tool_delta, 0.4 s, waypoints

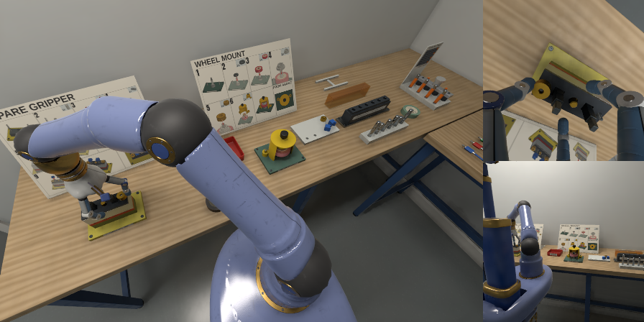R -392 566 271, 1 100 0, -90 1 -43, 79, tips 0 -53 147, 39 23 147, -39 22 147. Base. Head -14 54. Camera 666, 0 81 59, 100 0 0

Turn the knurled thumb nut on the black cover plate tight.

R496488500500501501492t500512500i500500500m500500500 B499500501
